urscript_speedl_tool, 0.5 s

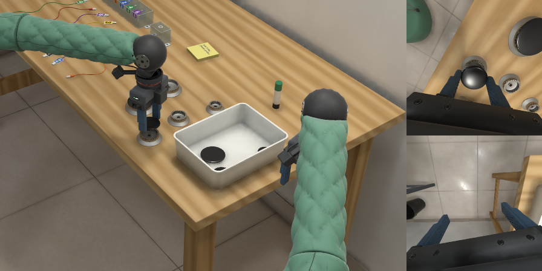R 258 966 1019, 0 100 0, -76 0 65, 110. L -97 1089 1401, 0 100 0, 51 0 86, 53. Camera 1150, 2 63 78, 100 -4 0

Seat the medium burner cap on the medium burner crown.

speedl(in_tool([0.000, 0.000, 0.000, 0.00, 0.00, 0.00]), a=5) # right
rq_move(0) # right
speedl(in_tool([0.001, 0.000, 0.006, 0.00, 0.00, 0.00]), a=5) # left
rq_move(153) # left
